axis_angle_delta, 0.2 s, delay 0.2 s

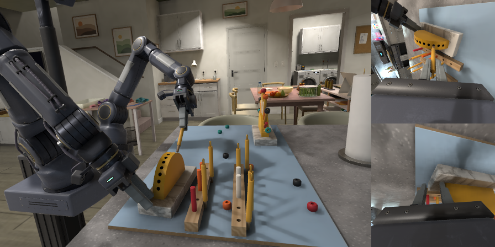R 432 -316 59, 55 17 -82, -29 96 0, 30. L 469 -58 168, 11 -74 -66, 6 67 -74, 11. Base. Camera 648 -762 361, -23 94 -25, 97 22 -7

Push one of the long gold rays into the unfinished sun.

right position: 0.2 0.1 -0.1; rotation: 0.47 -0.62 0.63 0.1
left position: 0.0 -0.2 -0.2; rotation: 0.74 -0.20 -0.65 0.1; gripper: 0.0
base: 0.0 0.0 0.0
